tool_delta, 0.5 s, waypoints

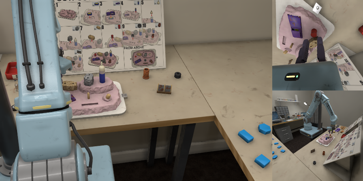R -251 548 758, 0 100 0, -84 0 54, 24. Camera 631, 3 61 79, 100 -4 0

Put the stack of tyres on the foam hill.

R501500485500500499500
